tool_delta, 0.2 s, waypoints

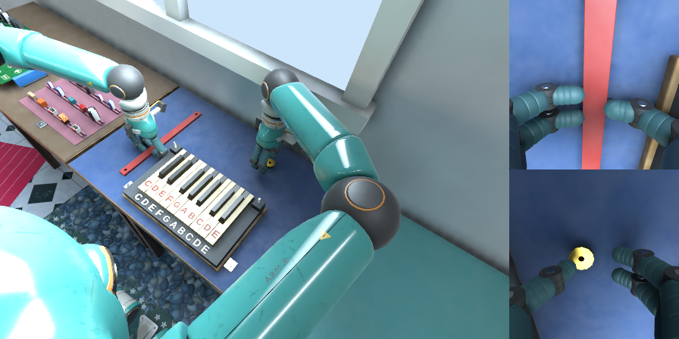R 74 580 439, 0 100 0, -59 0 -81, 34, tips 0 -26 145, 12 25 146, -12 25 146. L -246 621 484, -1 100 0, 81 1 -59, 15, tips 0 17 128, 12 -16 129, -12 -16 129. Base. Camera 619, 5 82 57, 100 -7 0

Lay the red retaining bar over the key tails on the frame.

R500500500500500500501t500500500i500500500m500500500 L500501503500500500485t500488493i500511496m500511496 B500500500
